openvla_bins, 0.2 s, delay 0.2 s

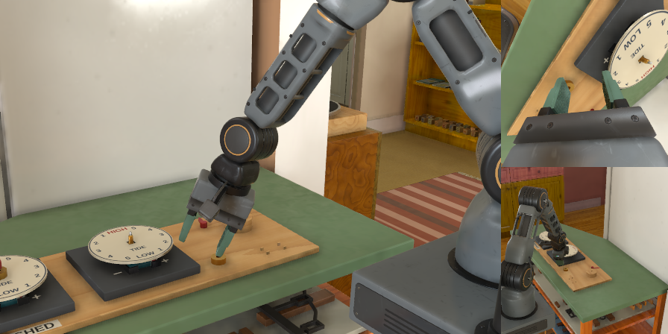R -77 117 1051, -40 85 33, -92 -39 -10, 54. Base. Camera 523, 2 -95 -33

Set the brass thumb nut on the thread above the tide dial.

133 129 135 130 119 102 147 128 128 128
